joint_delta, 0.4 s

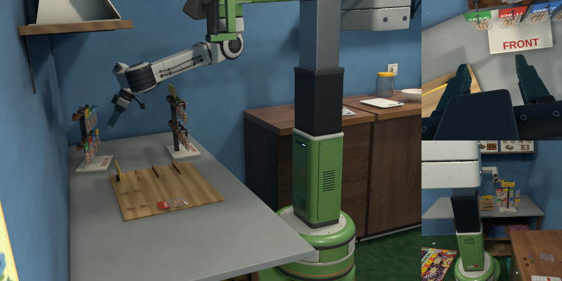R joints -18 77 94 109 -43 -82 -82, 778 -286 1033, 54 -15 -83, -21 -98 4, 64. Torso joints 548. Base. Camera 899 1549 1459, -29 -91 -29, -95 31 -6

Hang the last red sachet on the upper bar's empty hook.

R348491526520360531596500 B500500500
